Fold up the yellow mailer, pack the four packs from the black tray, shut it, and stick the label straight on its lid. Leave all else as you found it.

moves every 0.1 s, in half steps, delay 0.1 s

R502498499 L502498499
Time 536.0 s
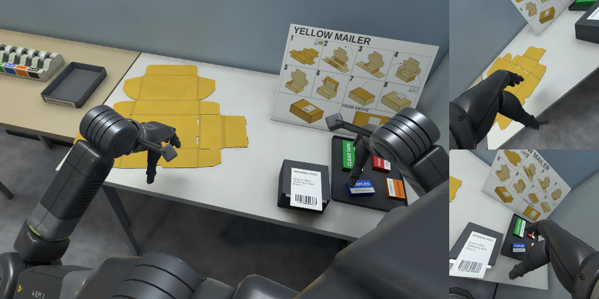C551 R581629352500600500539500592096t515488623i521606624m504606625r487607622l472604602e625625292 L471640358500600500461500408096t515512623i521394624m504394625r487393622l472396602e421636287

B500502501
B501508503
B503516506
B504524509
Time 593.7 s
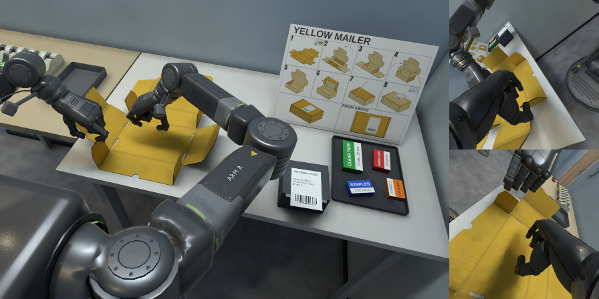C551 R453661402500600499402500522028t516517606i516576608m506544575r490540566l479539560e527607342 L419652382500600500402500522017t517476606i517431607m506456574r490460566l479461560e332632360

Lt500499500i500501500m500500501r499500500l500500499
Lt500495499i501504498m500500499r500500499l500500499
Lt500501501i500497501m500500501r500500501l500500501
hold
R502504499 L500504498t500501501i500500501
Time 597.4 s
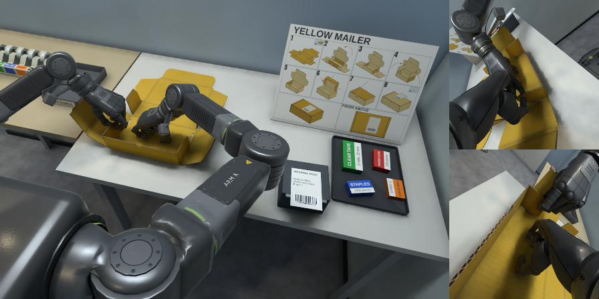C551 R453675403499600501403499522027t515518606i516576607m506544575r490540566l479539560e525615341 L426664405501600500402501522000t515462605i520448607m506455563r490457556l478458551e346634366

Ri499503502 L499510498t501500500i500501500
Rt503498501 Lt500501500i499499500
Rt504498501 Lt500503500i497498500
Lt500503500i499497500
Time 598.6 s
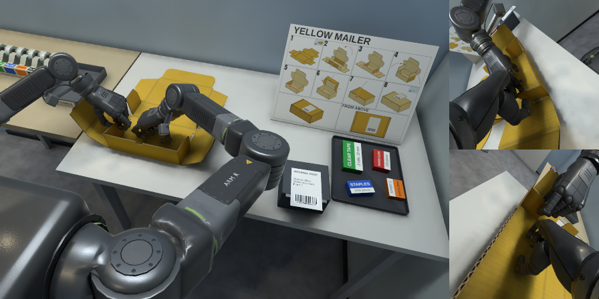C551 R453675403499600501402499522027t516518607i516576607m506544575r490540566l479539560e525615341 L427664406501600501402501522005t517468606i518438608m506457572r490459563l478460556e347634366

L515494572526500494500e515484514
L517488589531500493500m500500502r500500502l501500502
L519488596531500493500m500500497
Rt502498500 L521492594526500494500t500499499i500502499m500501494l500501502
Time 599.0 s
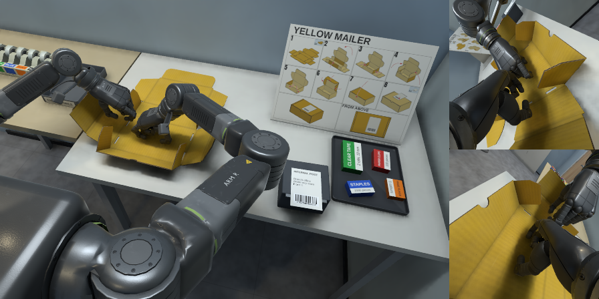C551 R453675403499600501402499522028t517517607i516576608m506544575r490540566l479539560e525615341 L429664418504599515402500522010t517470606i517435608m506455580r490459565l479460558e350632369

Ri499504502 L522496592519500497500t501495498i501505498r500500499l500501500
L519498581513500497500t500499500i500501500r500501500l500500501
L514500566509500498500t501495499i501504499m500501497r500500499l500500499
Rt501498500i499504502 L510500542t500501501i500500501m500501500r500500501l500500501
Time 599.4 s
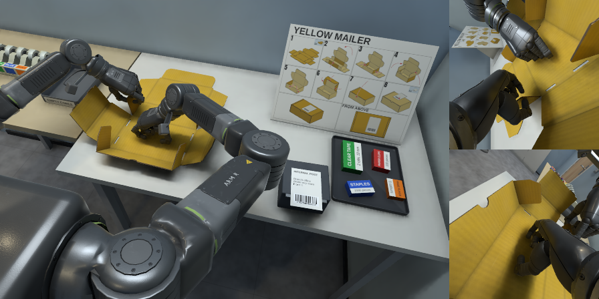C551 R453675403499600501402499522028t517517606i516576608m506544575r490540566l479539560e525615341 L432663436506596527402500522006t518468605i518439607m506456575r490459566l479461559e359628373

Lt500499500i500502500m500500499r500500499l501500500
Lt500494498i501506498m500500498r500500498l500499498
Ri499504502 Lt500500501i500499501m500500501r500501500l501500500
Lt500497501i500503501m500500501r500500501l500500501
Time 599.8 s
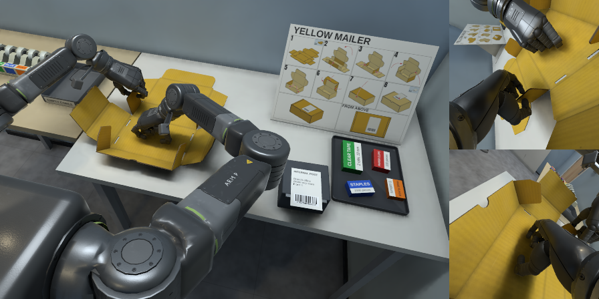C551 R453675403499600501402499522027t517517606i516576607m506544575r490540566l479539560e525615341 L434663442507595529402500522003t518466605i518441607m506456573r490460565l479461559e363626375

Rt501498500 Lt500503501i500503502m500500502
hold
Rt500498501 Li501505500
Ri499504503 L500498500t500501500i500501499
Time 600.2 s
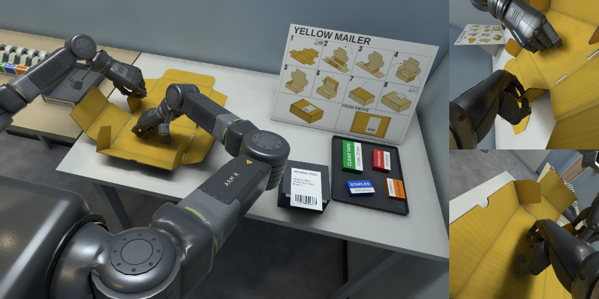C551 R453675403499600501403499522027t517518606i516576607m506544575r490540566l479539560e526615341 L434663442507595530402500522001t518466606i519444608m506457574r490460566l479461560e363626375

Lt500495498i500504497m500500499r500500499l500500499
Lt500498500i500502500m500499500r499500500l501500500
Lt500496501i500503501m500500501r499500500l501500500
Lt500498499i500501499m500500501r499500500
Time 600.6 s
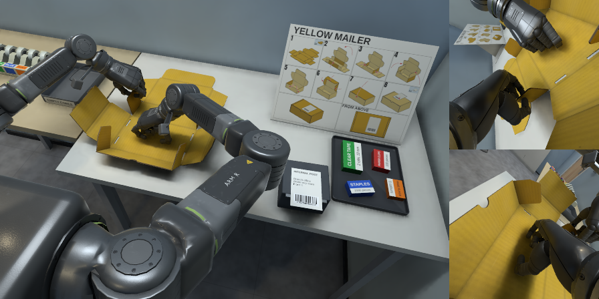C551 R453675403499600501403499522027t517518607i516576608m506544575r490540566l479539560e526615341 L434663442507595530402500522000t518465605i519448607m506457573r490460566l479461559e363626375

Lt501491496i502507495m500500498r500500497l500500498
Rt499497500 Lt502486491i503512491m500500497
Ri499504502 Lt502485491i502512491m500500497l501500497
L498496491502500500500t502484491i501514491m500500497r500500497l501500497
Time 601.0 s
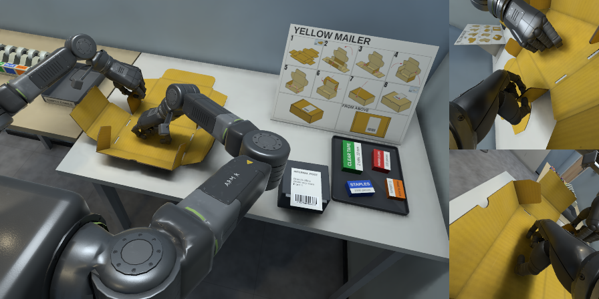C551 R453675403499600501403499522027t517518607i516576608m506544575r490540566l479539560e526615341 L434663442507595530402500522000t518463605i522448607m506456572r490460564l479461558e363626375

L499488481504500499500m500500497
L498480468504500499500m500500497r500500497l500500498
L493480461504500499500m500500497r500499497l500500498
Rt499497500 L492482457504500499500
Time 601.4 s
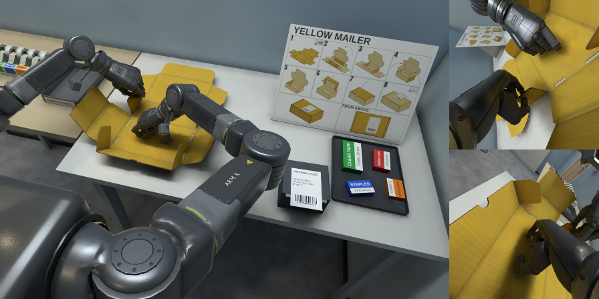C551 R453675403499600501403499522027t516518607i516576608m506544575r490540566l479539560e526615341 L434662439507595532402500522000t517462606i519448608m506456569r490460561l479461555e360628374

L490484456505500497500t503483490i504516488m500500497r500499497l500499498
Ri499504502 L491486452505500497500
L492492450504500499500i504517487m500500497r500499498l500499498
L492498450504500499500
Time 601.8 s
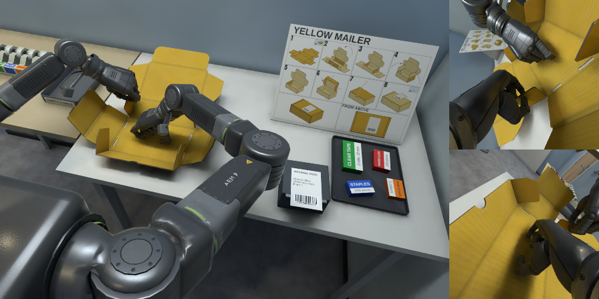C551 R453675403499600501402499522029t516517607i516578608m506544575r490540566l479539560e526615341 L432659432508593535402500522000t517462606i519448609m506456566r490459558l478460553e353631370

Rt500501500i500499500m500500499 L494504451504502499500
Rt500504499i500495499m500500497r500500498l500500498 L494512451504502499500t504483489m500499499r500499499l500499499
Rt500507499i501492498r500500497l501500497 L495518453504502499500
Rt500506499m500500497 L494526457502500499500
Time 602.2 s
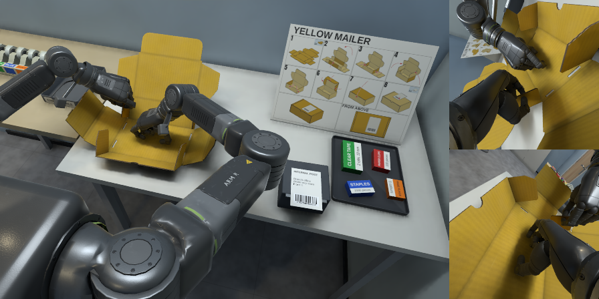C551 R453675403500600501402499522027t517518606i516577607m506544574r490540566l478539559e526615341 L430659424509592539402500522000t517462606i519448609m506456564r490458557l478459551e346634366

Rt500503500i500497500m500500497r500500497l501501497 L495530462502500499500
Rt501501501i500501501m500500497r500500497 L495528470
Rt500499501i499502501m500500497l500500498 L498520483500502500500
Ri499503501m500500497r500501498l500501498
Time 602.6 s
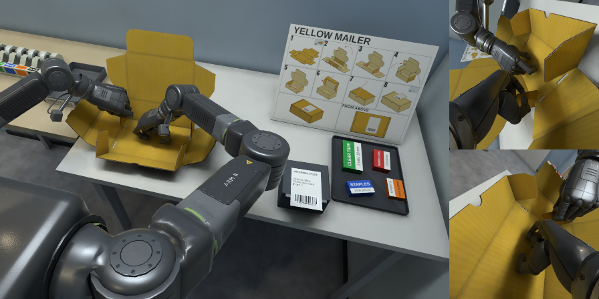C551 R453676403500600501403500522021t516521605i517571606m506544570r490540562l479540555e525615341 L429663418509591541402500521000t518462606i519448609m506455563r490458556l478458551e341637362

Rt500497502m500500499l500500499
Ri499503502m500500501r500501500l500500501
Rt501497501m500500502r500500502l500499502
Rm500500503l500499502 Lt501483490i504517486r500499500
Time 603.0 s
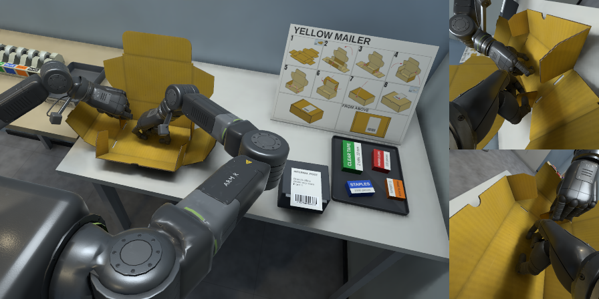C551 R453676403500600501403500522022t515521605i517573606m506544568r490541560l479540554e525615341 L429664417510591541402500522000t519462606i519449609m506455563r490458556l478458551e341637362

Ri500502502r500500502l501500502
Rm500500502r500500502
Ri499503501
Rm500500502l500500501
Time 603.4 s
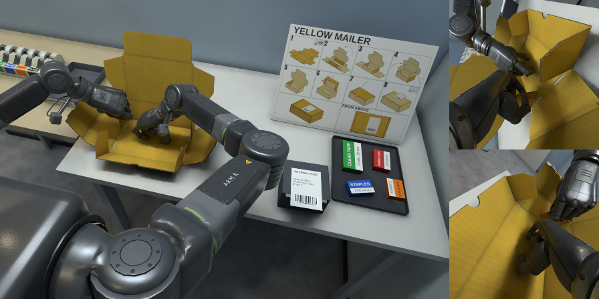C551 R453675403500600501402500522023t516520605i517573606m506544571r490541563l479540557e525615341 L429664417510591541402500522000t519462606i519449608m506455563r490457556l478458551e341637362

Rr500500501
hold
Rl500500501
hold
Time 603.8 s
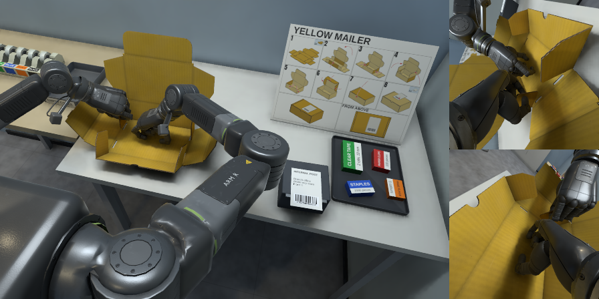C551 R453675403500600501403500522024t516520605i517574606m506544572r490541564l479540558e525615341 L429664417510591541402500522000t519462606i519449608m506455563r490457556l478458551e341637362

hold
hold
Rr500500501
hold
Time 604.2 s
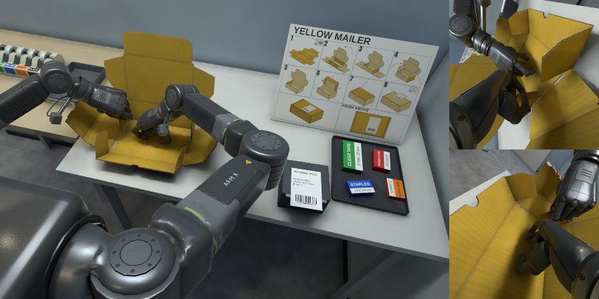C551 R453675403500600501403500522024t516520605i517575606m506544572r490541564l479540558e525615341 L429664417510591541402500522000t519462606i519449608m506455563r490457556l478458551e341637362

Rt501498501
hold
Lt500483491
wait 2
L498512493506496500500t500483490i504518485
L495516488511494499500
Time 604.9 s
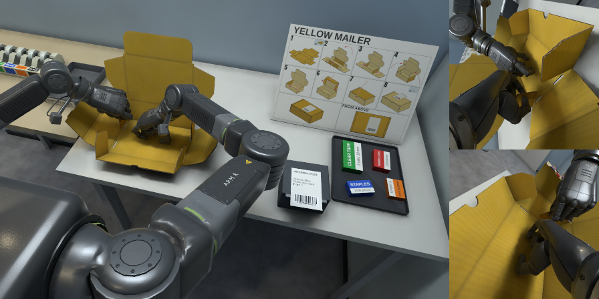C551 R453675403500600501403500522025t516520606i516575606m506544572r490541565l479540558e525615341 L429664417510591541402500522000t519462606i519449608m506455563r490457556l478458551e341637362

L492520483517494496500
L495518486517498496500e473510475
L497516489
L500510494504500499500
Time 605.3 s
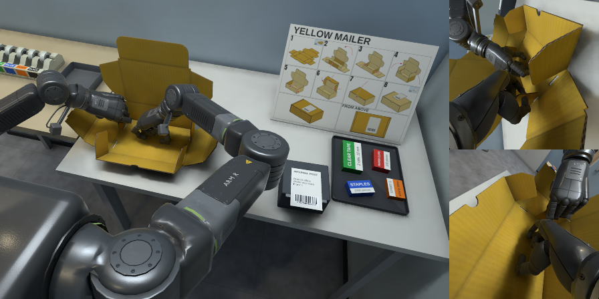C551 R453675403500600501403500522025t516520606i516575606m506544572r490541565l479540558e525615341 L428665415510586550402500519000t518462606i519449608m506455563r490457556l478458551e337639357

hold
hold
hold
R503496495t501502500i500498501r500500499
R502476492t501507499i501493500m500500498r500500497l500500498
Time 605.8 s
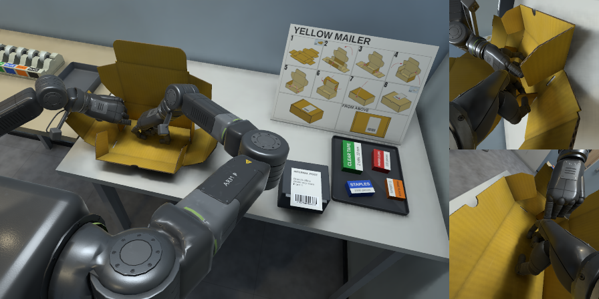C551 R453675403500600501403500522025t516520606i516575606m506544572r490541565l479540558e525615341 L428666415511584552402501519000t518462606i519449608m506455563r490457556l478458551e336639356

R500446492500496502500t502513497i502487497m500500497
R500420492t501513497i502488496m500500497r500500497l501500498
R511410480500496500500t501512497i502490496m500500497r500500497l501501498
R525412467500496500500t500495503i499504504m500500505r500500504l500499503
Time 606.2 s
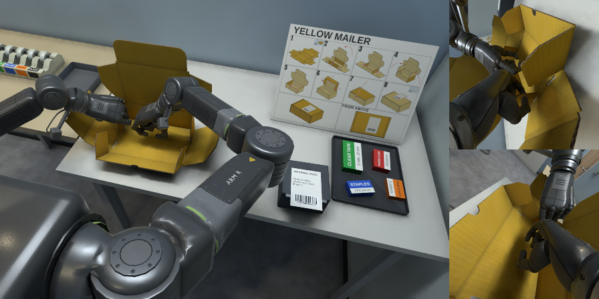C551 R453667402500600500402500521008t517531604i518564604m506544570r490541562l478540556e527612341 L428666415511585552402501519000t518462606i519449608m506455563r490457556l478458551e336639356

R548430448i499505504m500500505e557462463
R564446434t500493503i499506504m500500505
R575460424t500498501
R575466424t500502500i500499501
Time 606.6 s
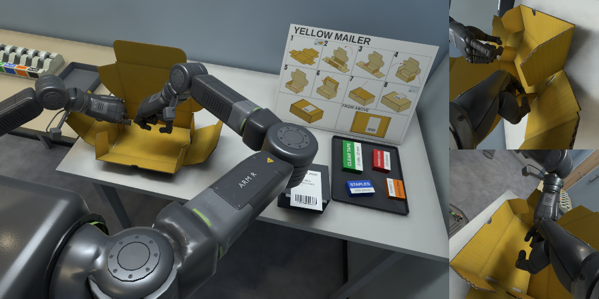C551 R461654393500600501402500519013t518527606i518566607m506544574r490541566l478539559e537604335 L428666415511585552402501519000t518462606i519449608m506455563r490457556l478458551e336640357

R567486430t500502499i500497499
R554508442t500502500i500498500
R538530458t500502499i500498499
R524542471t500506498i501494498m500500497r500500497l501501498
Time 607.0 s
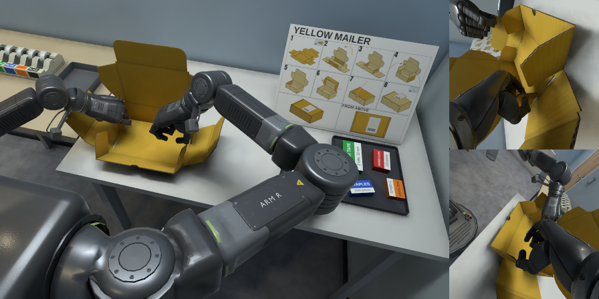C551 R474650380500600501402499519010t518529606i518565607m506544574r490541566l478539559e549603321 L428666415511585552402501519000t518462606i519449608m506455563r490457556l478458551e336640357

R510542486t500503500i500496500m499500500r500499500l501500500e508510484
R502536492t500503499i500497499m500500499
R499526498t500506500i501492497m500500498r500500498l500500499
Rt502513495i503487493m500500497r500500497l500500497
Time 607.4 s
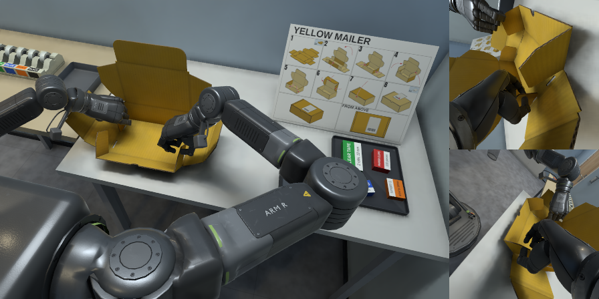C551 R477657377500600500402500519003t518534604i518561607m506544573r490540565l479539559e551605316 L428666415510584552402501519000t518462606i519449608m506455563r490457556l478458551e336640357

Rt501511495i502489495m500500497l501500497
Rt501509496i500495499m500500497r500500497l501501497
Rt501513494i500493498m500500497
R498500501t502515492i502491496m500500497r500500497l500500498
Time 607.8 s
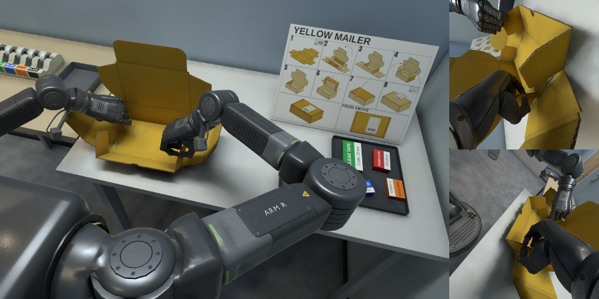C551 R477659377500600500402500519000t518537605i520552603m506545570r491540562l479539556e551606316 L428666415510585552402501519000t518462606i519449608m506455563r490457556l478458551e336640357

R498502514t502516491i502489495m500500497r500500497l500500498 L500504498504500501500
R501502529t502517490i502488494m500500497l500500498 L500504498508500500500t501482490i505518484
R504506540m500500497r499501498l500501498 L500504498511500499500
R506512543i502487493m500500497r499501498 L499504498511500497500
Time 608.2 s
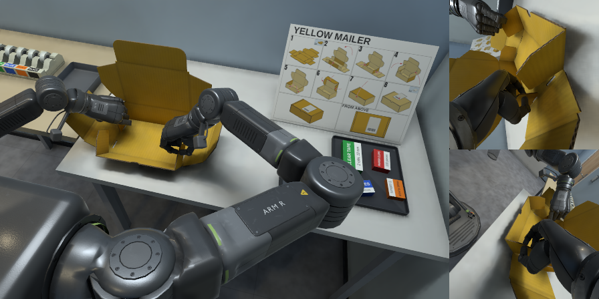C551 R477658379499600500402499519000t518538605i520553604m506545566r491540559l479540553e550606318 L428666415510583555402500519000t518462607i519449608m506455563r490457556l478458551e335640356

R506518543 L499504498513500497500
R507524539 L499504498513500497500
R509530537i502486491m500500499r500501499l500501499 L500502498515500498500
R508532533 L500502498517500496500
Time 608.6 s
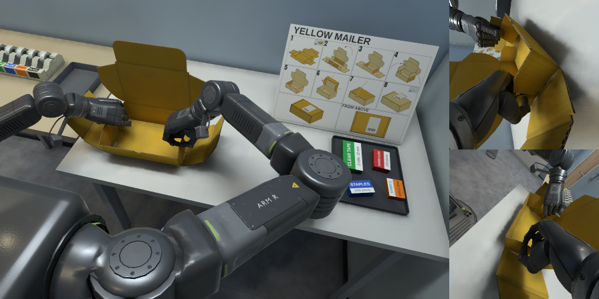C551 R477660387499600500402499519000t518539605i520553606m506545564r490541557l479541552e546608323 L428666415512578561402500519000t518462607i519449608m506455563r490457556l478458551e334641354

R507528522 L500504498524500496500
R505520514 L499504496533500494500
Rt502515491r500502499 L499504496539500493500
L499504496541500492500
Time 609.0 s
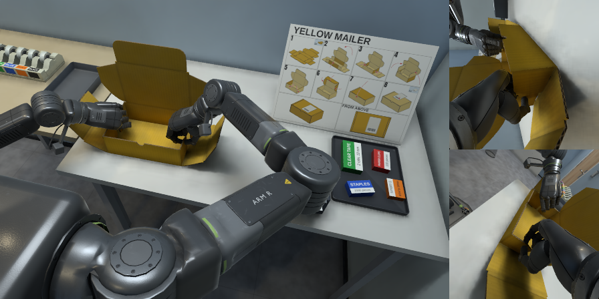C551 R478664392499600500402499519000t518539605i520553606m506545563r490541556l478541551e544610326 L428666415514568572402500519000t518462607i519449608m506455563r490457556l478458551e332644350

L499504496537500493500
L499504496531500493500
L501504496519500497500
Lt502481488i504518485
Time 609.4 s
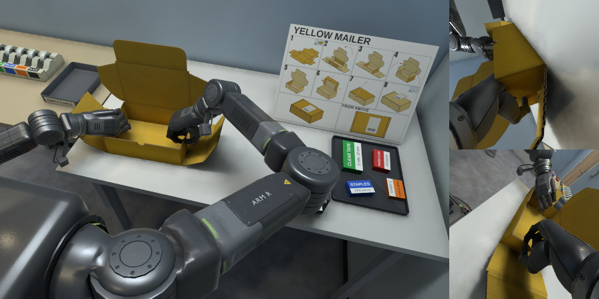C551 R478664392499600500402499519000t518539605i520553605m506545563r490543556l478542551e544610326 L428665415517549586402501519000t517463608i519449608m506455563r490457556l478458551e330649342

L499510496
hold
Rt502515492i503486490
R500500500500500500500
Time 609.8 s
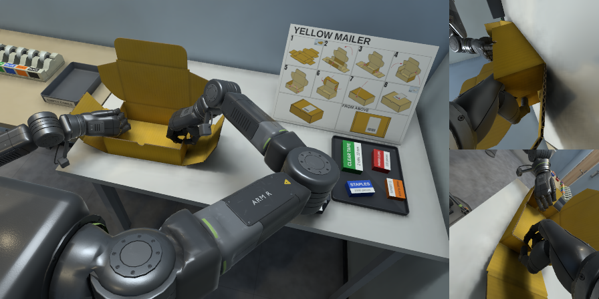C551 R478664392499600500402499519000t518539605i520553605m506545563r490543556l478542551e544610326 L428665415516547587402500518000t517463608i520450608m506455563r490457556l478458551e330649341

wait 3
R500498500
hold
hold
Ri503485489 Lt502481486i504517485
Rt502511494i503488492
Rt501504498i501496497
Rt500499500i500501500
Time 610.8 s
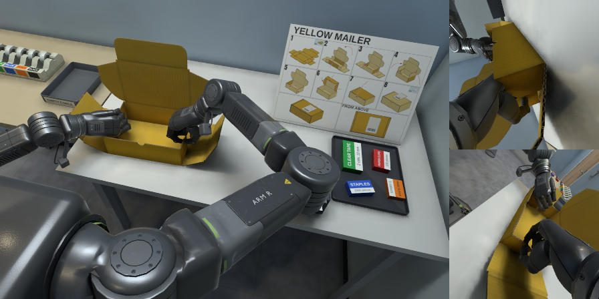C551 R478664392499600500402499519000t517539605i519553606m506545563r490543556l478542551e544610326 L428665415516547587402500518000t517463608i519450608m506455563r490457556l478458551e330649341

hold
Rt500498500i500502500
Rt500497500i499503500
Rt500495501i499505500
Rt500496500m500500501r500499501l500500501
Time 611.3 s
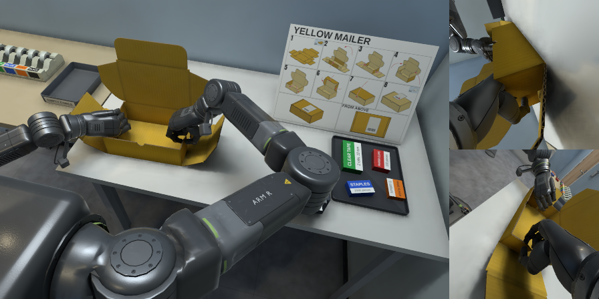C551 R479664392499600500402499519000t517536605i519556606m506545563r490543556l478542551e544610326 L428665415516547587402500518000t517463608i519450608m506455563r490457556l478458551e330649341

Ri499504501m500499505r500498504l500500503
Rt500499500m500498507l500499503
R500496498t500497501i499504502m500498508r500498506l501498505
R502484500m500500506r500499504l500499503
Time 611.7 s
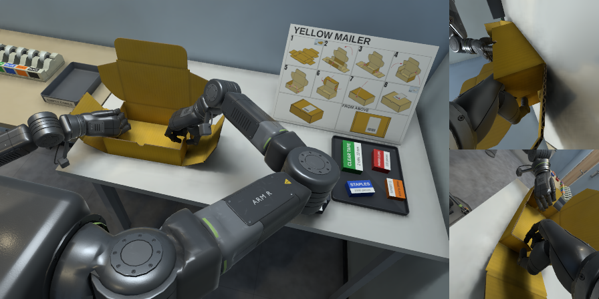C551 R478664392499600500402499519004t517533606i518561607m506543568r490541559l478541554e544610326 L428665415517547587402500519000t517463608i519450608m506455563r490457556l478458551e330649341

R505470503500500498500t500497501i499503501l500500503
R509450506500498498500t500496500i499504500r500500502l500500502 Lt503480486i504517486
R513438505502498499500t500498500i500502500m500500502r500500502
R523436508504498499500t500495500i500505500r500500502
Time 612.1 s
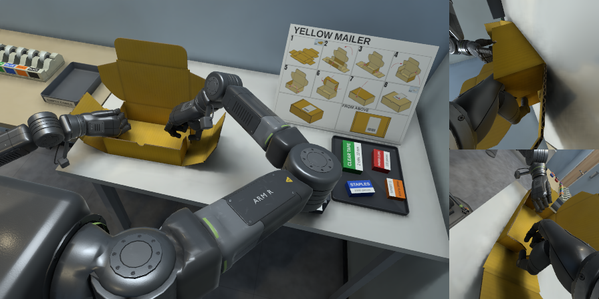C551 R480658393500600501402500518011t517529606i517565608m506543573r490540563l478540558e544608326 L428665415517547587402500519000t517463608i519450608m506455563r490457556l478458551e330649341

R532442506509500498500t500498500i500502500m500500501r500500502l500500501
R539450508511500499500t499493501i499506500
R544454507513500497500t500498500i500502500
R545456509513500497500t499493500i499507499e518476480
